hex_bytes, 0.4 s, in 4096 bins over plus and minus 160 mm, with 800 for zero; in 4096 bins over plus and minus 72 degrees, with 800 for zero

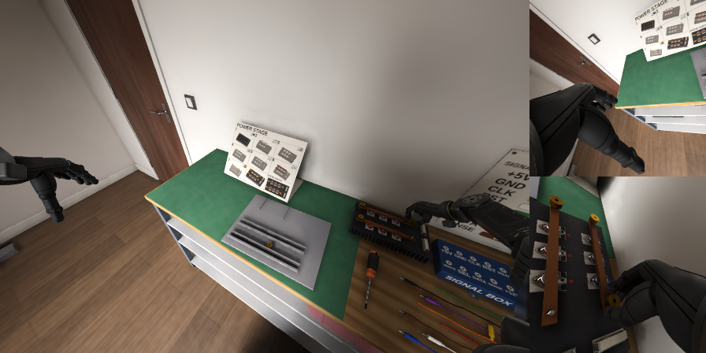R 581 582 413, 0 100 0, -33 0 94, 13, tips 12 26 104, 21 52 105, 5 51 105, -8 33 53, -18 33 48. L -377 260 241, 0 100 0, 13 0 -99, 81, tips 13 10 103, 18 -89 104, 3 -90 105, -11 -90 102, -24 -88 86. Base. Camera 665, 0 65 76, 100 0 0

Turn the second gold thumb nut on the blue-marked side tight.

8117FD8047FF802B61FFF8008008007F77E37F78008008008018027EE7FD8007E27FB802801800800800000800800800800800800800800800800800800800800800800800800
